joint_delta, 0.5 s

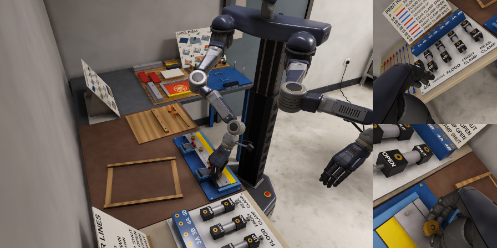R joints -18 64 -100 53 33 -66 97, 512 139 56, 0 0 -100, 100 -6 0, 13, tips 7 34 123, 24 62 125, 7 63 125, -9 41 57, -22 41 52. L joints 26 87 90 72 -54 -107 -116, 401 561 273, 0 0 -100, -92 38 0, 96, tips 15 12 123, 21 -106 124, 4 -106 125, -13 -107 122, -28 -104 102. Torso joints 734. Base. Camera 1257 632 1014, -58 -55 -60, -68 73 -1

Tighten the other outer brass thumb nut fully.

R493501503493502496500488t518534483i496482493m498484492r499503499l500501500 L502500500497500501501500 B500500500
